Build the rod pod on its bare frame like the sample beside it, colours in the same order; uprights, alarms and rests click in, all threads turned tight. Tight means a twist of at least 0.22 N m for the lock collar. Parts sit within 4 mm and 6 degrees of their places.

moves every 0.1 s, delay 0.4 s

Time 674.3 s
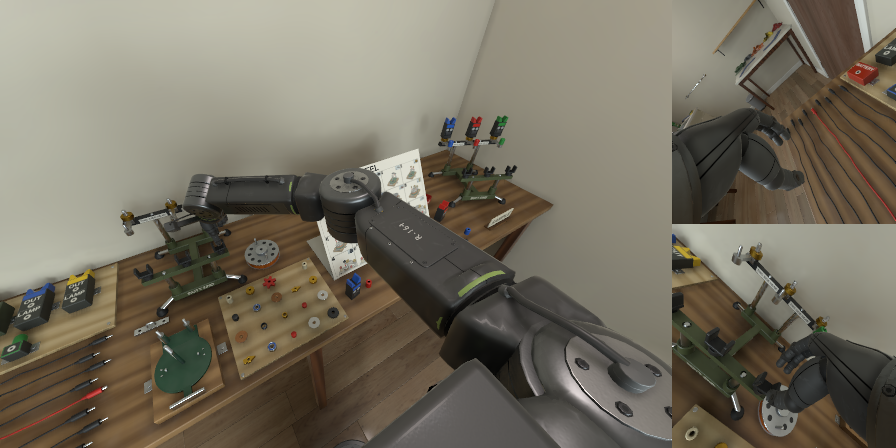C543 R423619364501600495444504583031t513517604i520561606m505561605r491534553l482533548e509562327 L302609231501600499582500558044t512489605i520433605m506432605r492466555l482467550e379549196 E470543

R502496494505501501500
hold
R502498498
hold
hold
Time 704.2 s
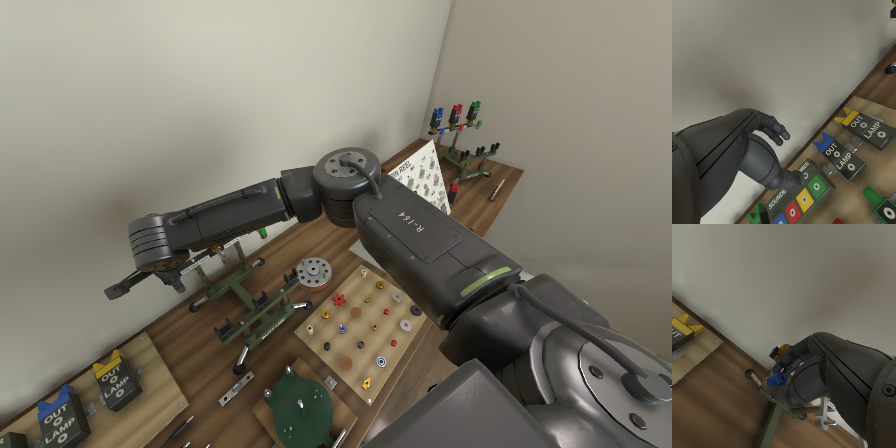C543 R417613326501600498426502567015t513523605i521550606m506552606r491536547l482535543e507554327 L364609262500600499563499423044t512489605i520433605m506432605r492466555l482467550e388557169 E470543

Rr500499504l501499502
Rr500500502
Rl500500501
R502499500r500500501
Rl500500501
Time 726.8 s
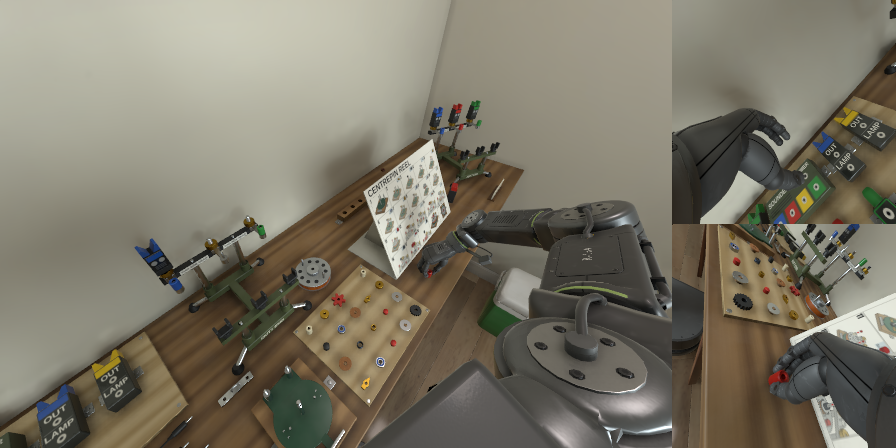C543 R572658365500600500400500491010t512527605i520550605m505550606r492534548l482534544e599567313 L364609262500600499563499423044t512489605i520433605m506432605r492466555l482467550e387557169 E470543

R437455462499496501500m500492496
R436456464499496501500
R434457466499497501500
R431459470499497501500
R428462474499497501500
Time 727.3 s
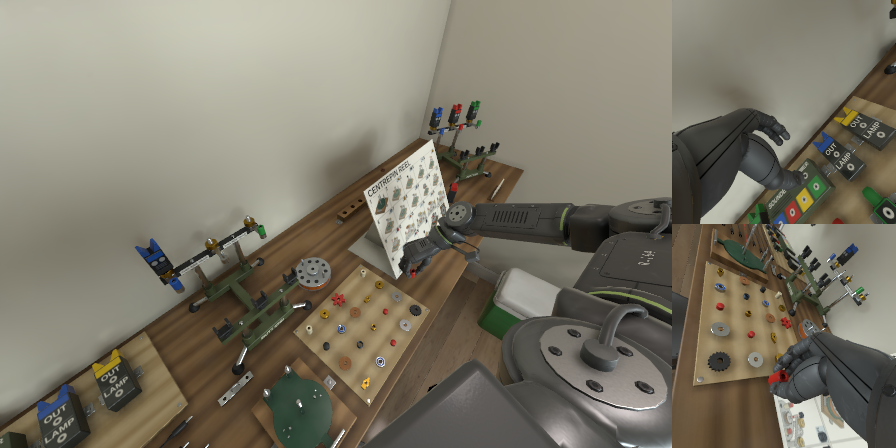C543 R552641353501600500401501487009t512528605i521550605m505550606r491535547l482535543e607558305 L364609262500600499563499423044t512489605i520433605m506432605r492466555l482467550e387557169 E470543

R425465480499496501500
R424468485499496501500e461504542
R422471491500496501500
R421474496500497501500
R419477501500497501500
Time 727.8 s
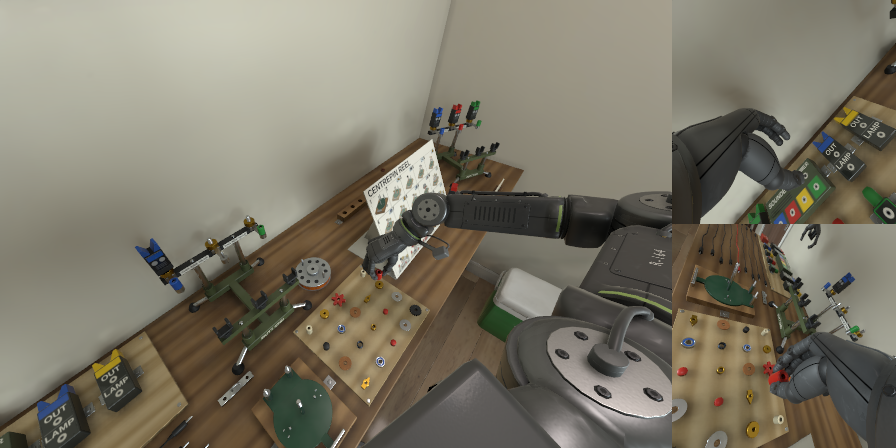C543 R524624340501600500402500483009t512528605i521550605m505550606r491536547l482535543e605558308 L364609262500600499563499423044t512489605i520433605m506432605r492466555l482467550e387557169 E470543

R419480505500497501500
R418483509500497501500
R418485512500497501500e421499527
R418486514500497501500e419497520
R419487515500497501500e415497513
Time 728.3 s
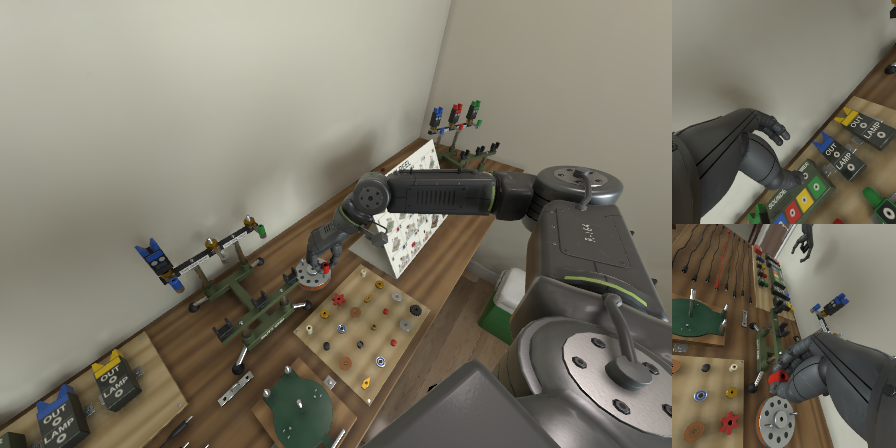C543 R492612336500600499403500478009t512528605i521550605m505550606r491536547l482535543e585559326 L364609262500600499563499423044t512489605i520433605m506432605r492466555l482467550e387557169 E470543

R421489515500497501500e417499505
R425492515501497501500e418500498
R441499512
R459505508501498501500
R479506505
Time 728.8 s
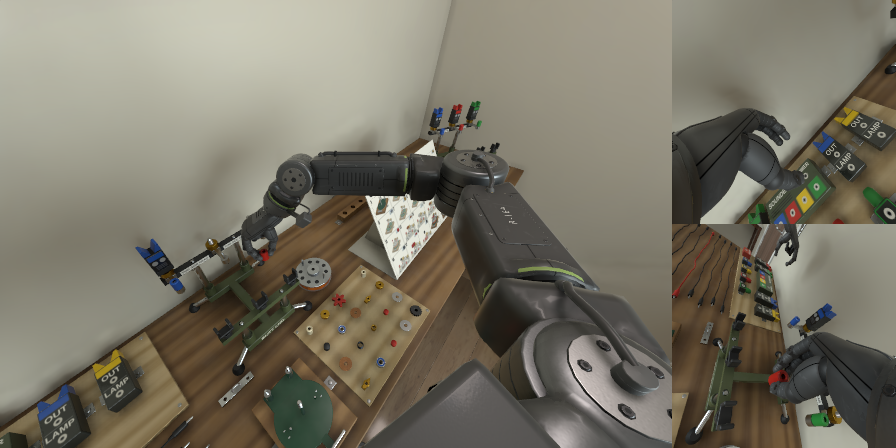C543 R458606341501600498404500473009t512528605i521550605m505550606r491536547l482535543e553559336 L364609261500600499563499423044t512489605i520433605m506432605r492466555l482467550e387557169 E470543

hold
hold
hold
hold
hold
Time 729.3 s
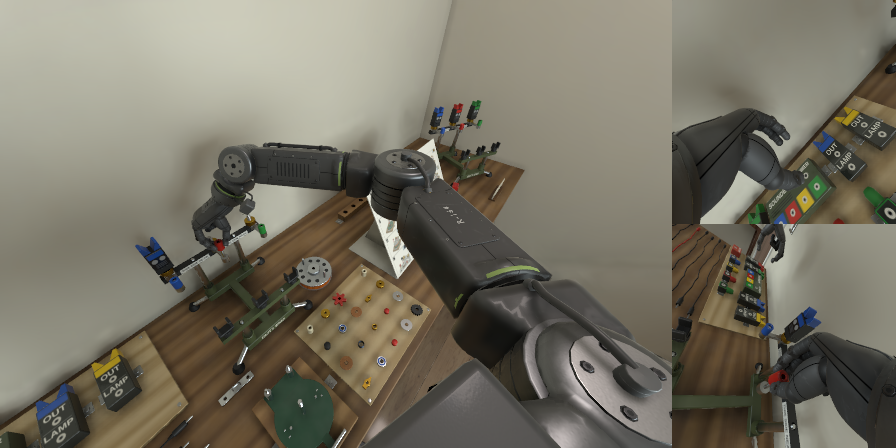C543 R435605345501600498405500469009t512528605i521550605m505550606r491536547l482535543e528558335 L364609261501600499563499423044t512489605i520433605m506432605r492466555l482467550e388557169 E470543

hold
hold
R503499500
R504499500
hold
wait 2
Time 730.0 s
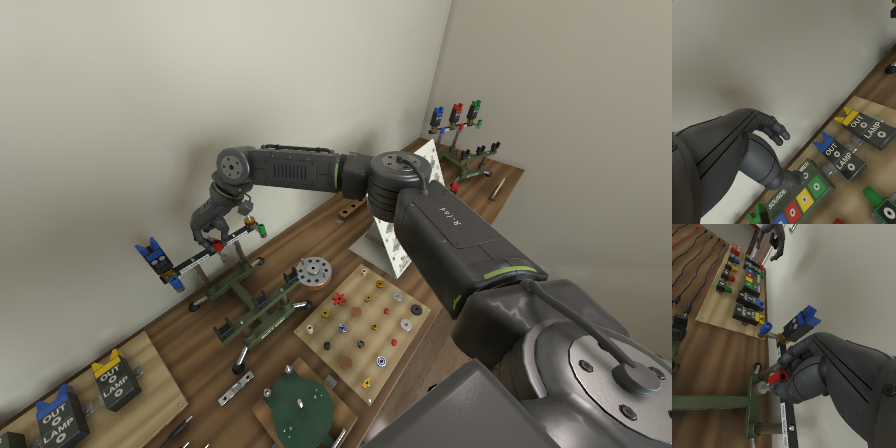C543 R434605345500600498405500469009t512528605i521550605m505550606r491536547l482535543e527559335 L364608261500600499563499423044t512489605i520433605m506432605r492466555l482467550e388557169 E470543

R501500499
R501501499
R501503499t502513496i498493498
R501503500500500499500
R501504500
R501504499
R501506499
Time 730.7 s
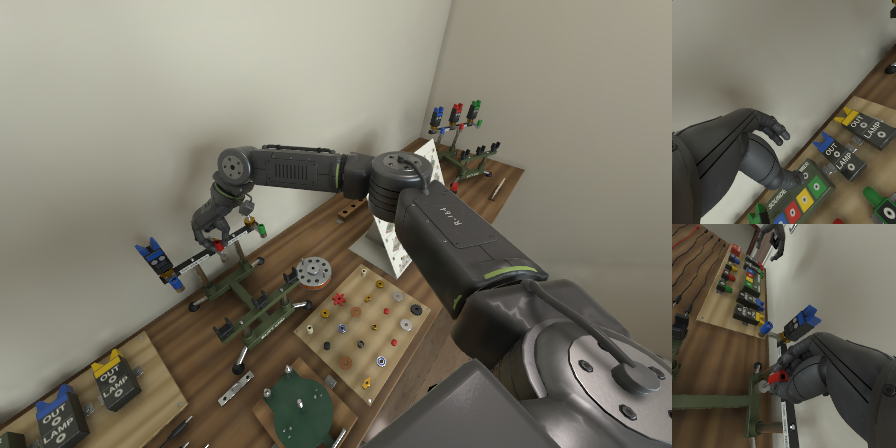C543 R435606346500600498405500469009t512528605i521550605m505550606r491536547l482535543e528559335 L364608261500600499563499423044t512489605i520433605m506432605r492466555l482467550e388557169 E470543

R502506499
R502507500
R502507500
R502507500
R501506499
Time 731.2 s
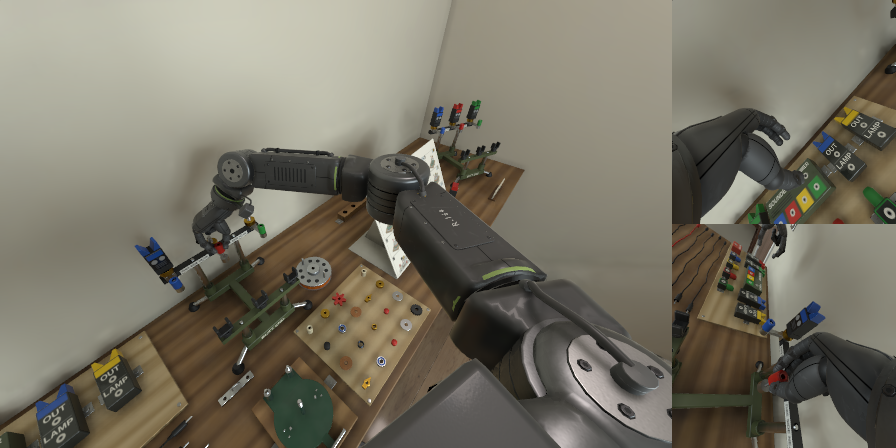C543 R435608346501600498405501469009t513528605i520550606m505550606r491536547l482535543e527560335 L364608261500600499563499423044t512489605i520433605m506432605r492466555l482467550e388557169 E470543

R501506499
R501506499
R502506500
R502504500
hold
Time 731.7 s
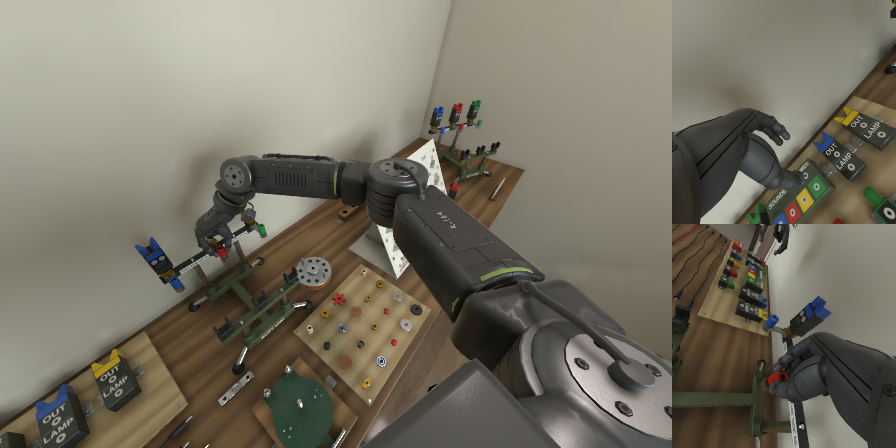C543 R435611346501600498405501469009t513528605i520550606m505550606r491536547l482535543e527562334 L364608261500600499563499423044t512489605i520433605m506432605r492466555l482467550e388557169 E470543

hold
hold
Rt500507498i499496498m500496498
R501500499t499500500i500499500m500499500
Rt500499500i500501500m500501500
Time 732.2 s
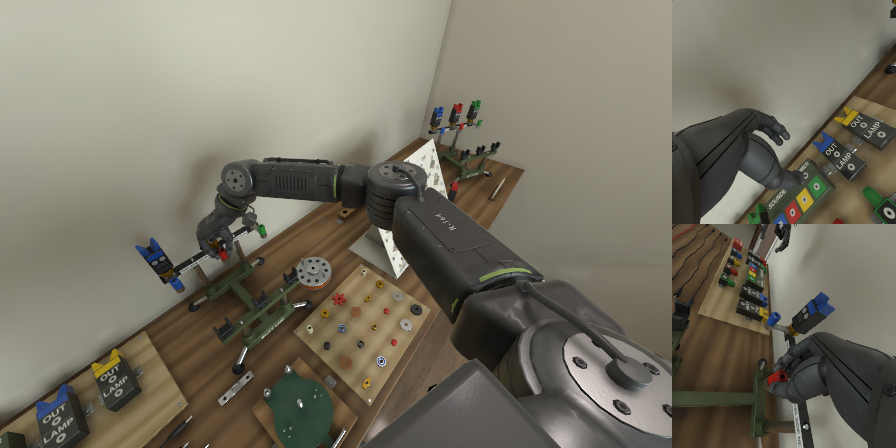C543 R435613346501600498405500469009t513527605i520550606m505549605r491536547l482535543e527563334 L364608261500600499563499423044t512489605i520433605m506432605r492466555l482467550e388557169 E470543

Rt500499500i500502500m500502500
Rt500499500i500503500m500503500
Rt500498500i500503500m500503500
R502494500t500493499i500508500m500508500r500499503l500499502
R502488500i500508500m500508500l501498503
R502481500r500498504l500498505
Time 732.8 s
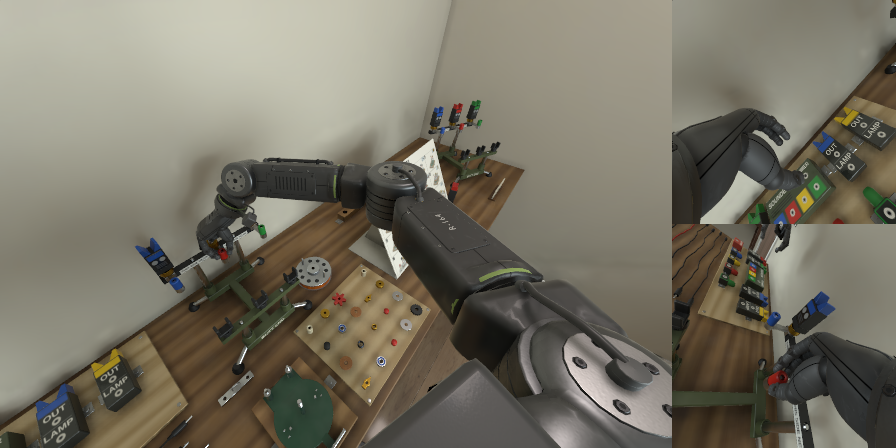C543 R435613346501600498405501469013t513525605i520551605m505551606r491536547l482535543e526563334 L364608261500600499563499423044t512489605i520433605m506432605r492466555l482467550e388557169 E470543

R501478500r500499504
R501483500r500500503l500500503
Rr500501503
Rr500500502l501500501
Rl501500501
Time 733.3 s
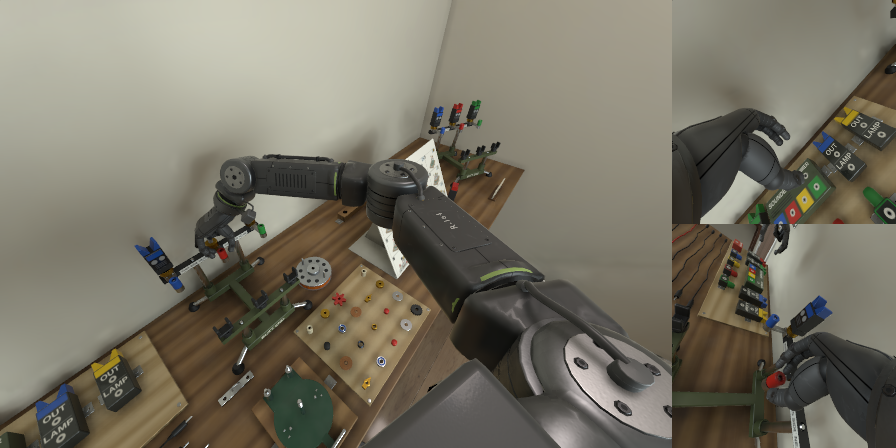C543 R435610346501600498405500469029t513519604i520560606m505560606r492535550l482533546e527562334 L364608261500600499563499423044t512489605i520433605m506432605r492466555l482467550e388557169 E470543

hold
R502499499r500500501
R507494502t500494501i500506500m500506500
R517487506500501500500t500492501i500508500m500508500e514492503
R530476512t500493500e526487505
R543467517e535482507
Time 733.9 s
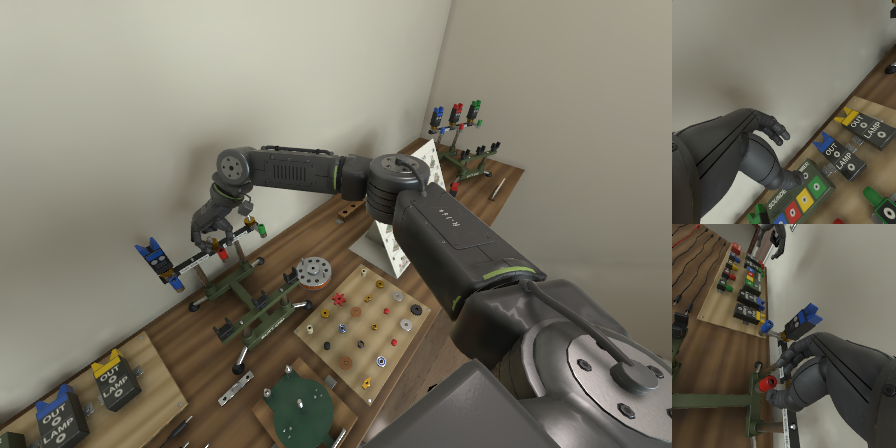C543 R435606346501600498405501469030t513518604i520561606m505561606r492534555l482533550e527560335 L364608261500600499563499423044t512489605i520433605m506432605r492466555l482467550e388557169 E470543

R551461521499501500500
R554458523499502500500
R551459521
R545465518
R533474513
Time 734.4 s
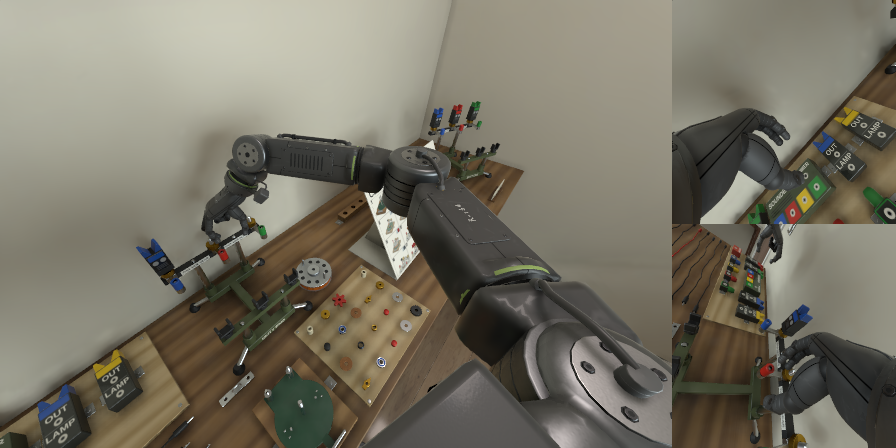C543 R444599350501600499405500470046t513510605i520568606m505568606r492534555l482533550e534557336 L364609261501600499563499422044t512489605i520433605m506432605r492466555l482467550e388557169 E470543

R520485508
hold
hold
hold
hold
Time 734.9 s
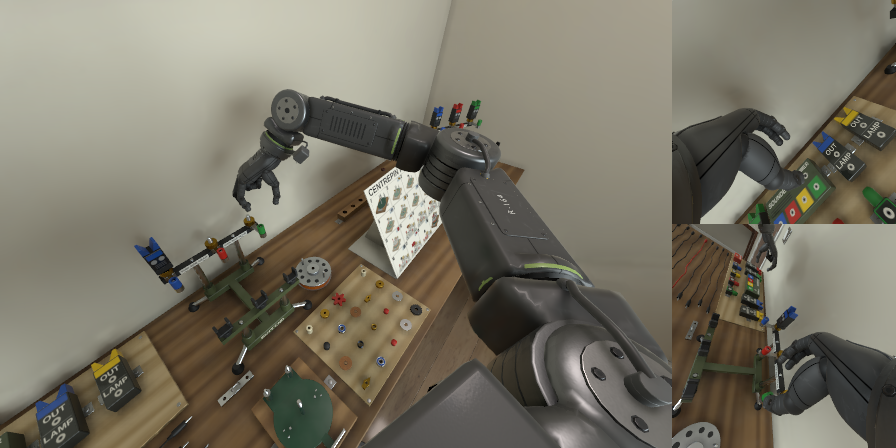C543 R462584358501600498404500472046t513510604i520568606m505569606r492534555l482533550e549551337 L364608261500600499563499423044t512489605i520433605m506432605r492466555l482467550e387557169 E470543

hold
B497495500
B491486500
B484474500
B478465500
B473456500
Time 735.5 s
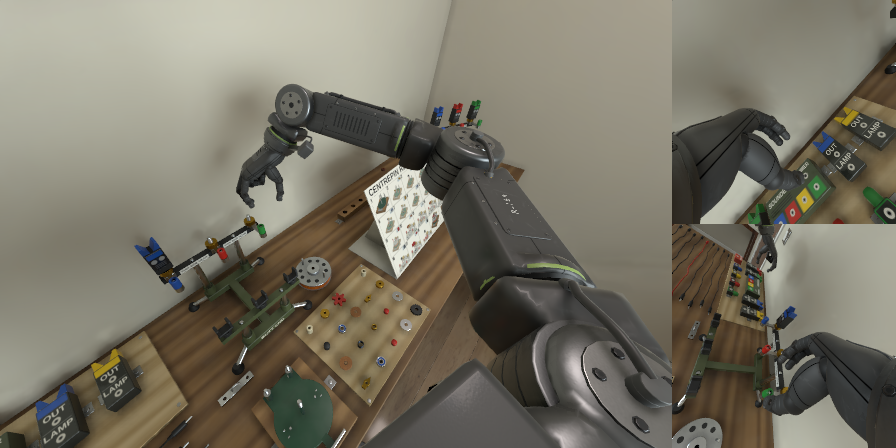C543 R463583358501600498404500472046t513510604i520569606m505569606r492534555l482533550e550550337 L364608261500600499563499423044t512489605i520433605m506432605r492466555l482467550e388557169 E470543

B469450500
B466445500
B464443500
B464442500
B465443500
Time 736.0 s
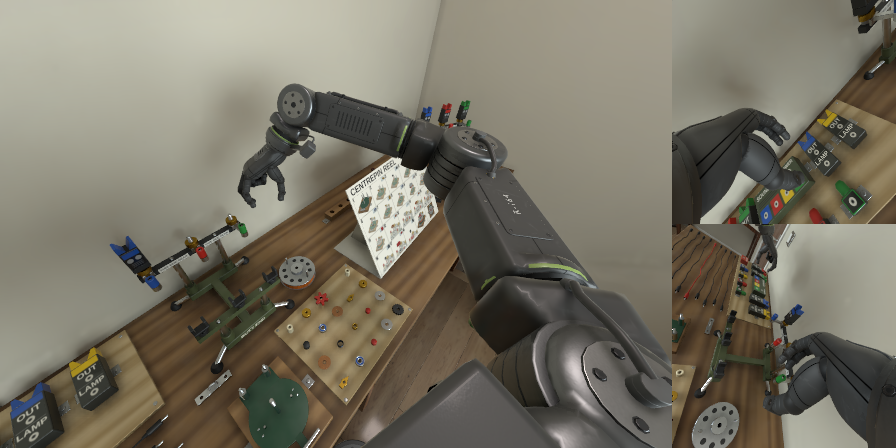C543 R464583358501600498404500472046t513510604i520569606m505569606r492534555l482533550e552550337 L365608261500600499563499422044t512489605i520433605m506432605r492466555l482467550e389557168 E470543

B467447500
B471452500
R499500499 B475460500
B481469500
B487479500
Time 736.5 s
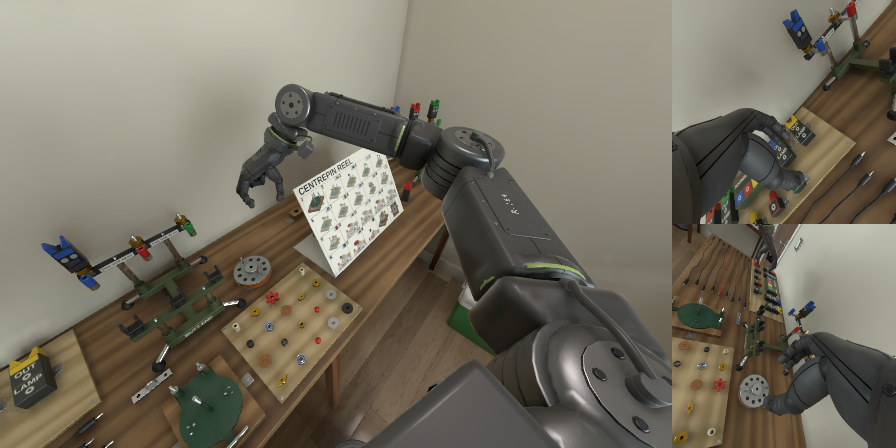C543 R463583358501600498404500472046t513510604i520569606m505569606r492534555l482533550e550550337 L364608261500600499563499423044t512489605i520433605m506432605r492466555l482467550e387557169 E470543

B493489500
B498495501
B502493504
B504485509
B505477514
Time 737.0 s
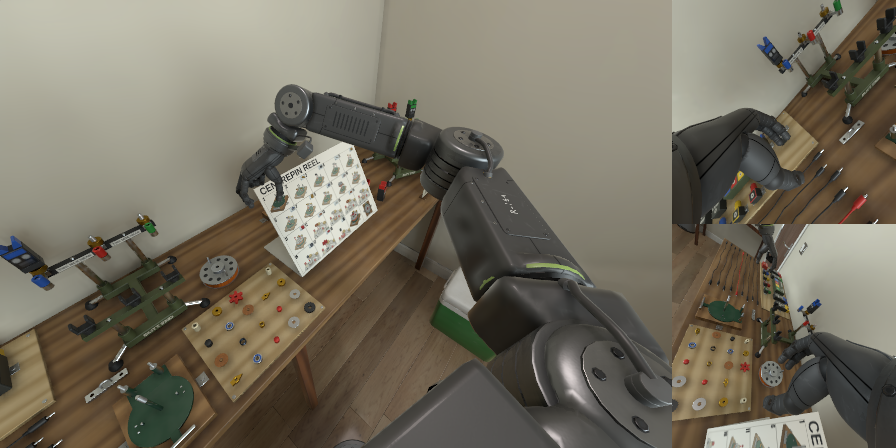C543 R462583359501600498404500472046t513510604i520569606m505569606r492534555l482533550e548550337 L363608262500600499563499423044t512489605i520433605m506432605r492466555l482467550e386557169 E470543

B507469519
B509462523
B510456527
B512451531
B513445534
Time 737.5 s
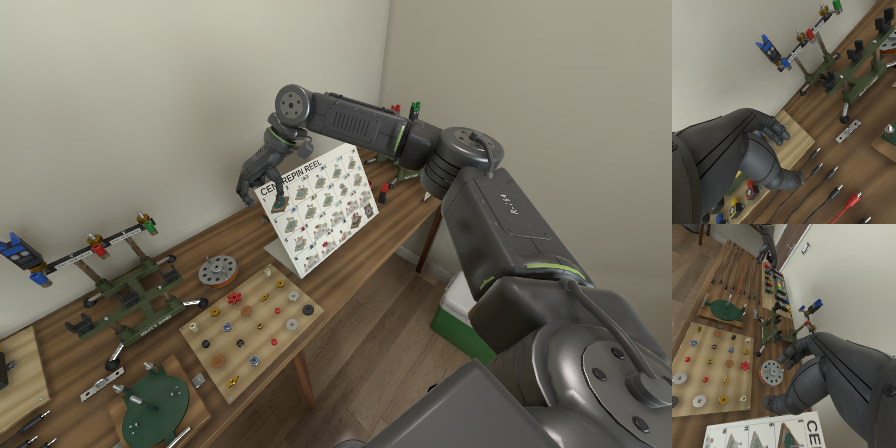C543 R463584359502600498404501472046t513510604i520569606m505569606r492534555l482533550e552550337 L365609262501600499563499423044t512489605i520433605m506432605r492466555l482467550e389557170 E470543

B515440537
B516436539
B517433542
B518430543
B518428545
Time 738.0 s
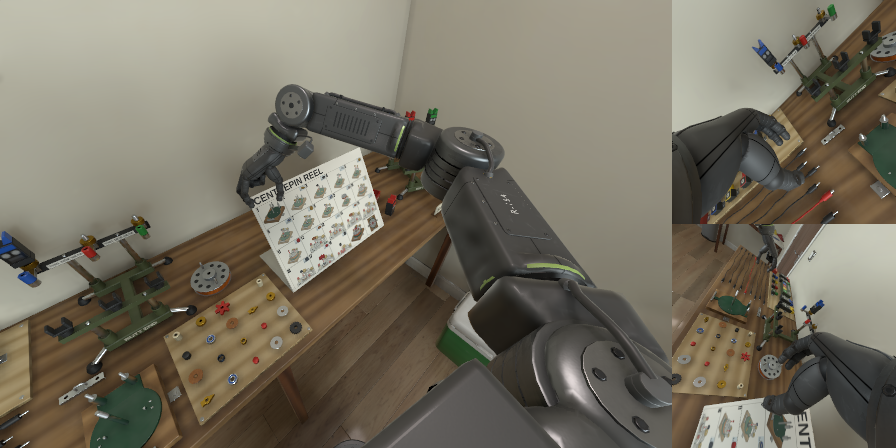C543 R463583359501600498404501472046t513510604i520569606m505569606r492534555l482533550e551550337 L364609262501600499563499422044t512489605i520433605m506432605r492466555l482467550e388557169 E470543

B519427546
B519427546
B519427545
B518428544
B517430544
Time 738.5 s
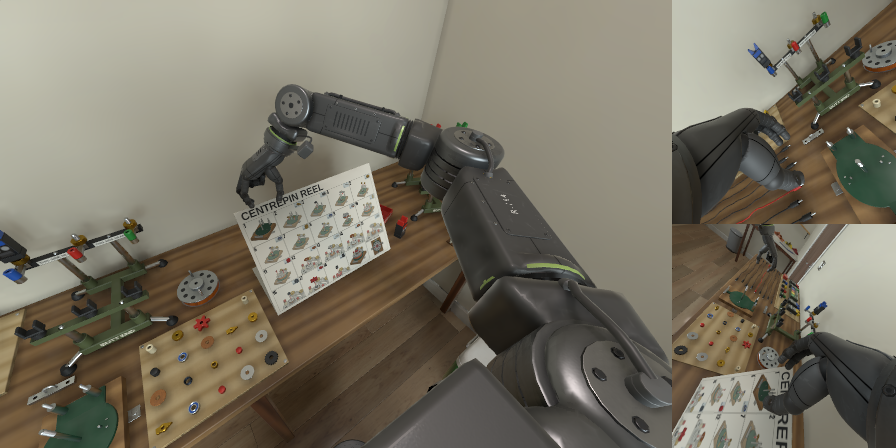C543 R463584359501600498404500472046t513510604i520569606m505569606r492534555l482533550e550550337 L364608262500600499563499422044t512489605i520433605m506432605r492466555l482467550e387557169 E470543

B517432542
B516435540
B515440537
B514445534
B512450531
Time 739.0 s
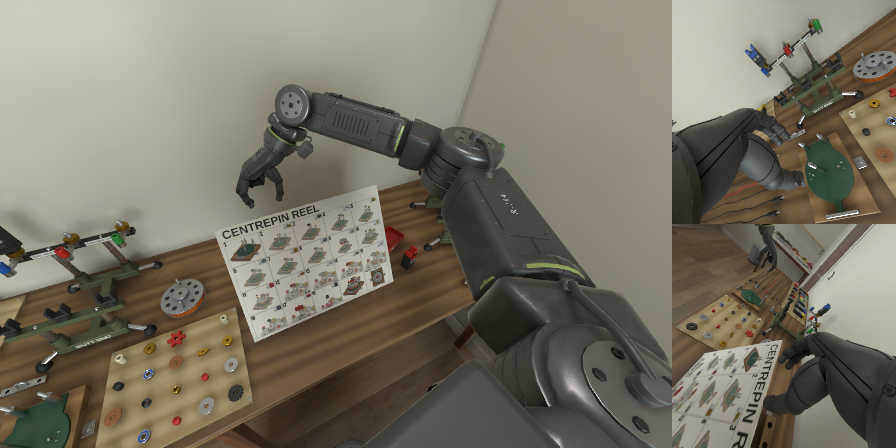C543 R463584358501600498404500472046t513510604i520569606m505569606r492534555l482533550e550550337 L364608261500600499563499423044t512489605i520433605m506432605r492466555l482467550e387557169 E470543

B510456528
B509462524
B508469519
B505476515
B503484510
